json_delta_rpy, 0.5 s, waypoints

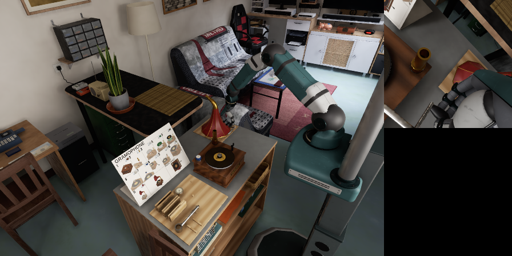R 569 -155 224, -48 -2 -88, 88 -5 -48, 11, tips 15 34 124, 24 61 125, 6 59 125. Base. Camera -7 891 1107, 52 -60 -60, -79 -61 -7

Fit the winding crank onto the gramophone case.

{"arm": {"position": {"x": 13.2, "y": -62.2, "z": -64.5}, "rotation": {"roll": 1.6, "pitch": 5.2, "yaw": -1.2}, "grip": 0.00, "thumb": {"thumb_x": 0.0, "thumb_y": 16.0, "thumb_z": -6.0}, "index": {"index_x": -1.2, "index_y": -7.8, "index_z": -2.7}, "middle": {"middle_x": -0.3, "middle_y": -8.8, "middle_z": -3.8}}}
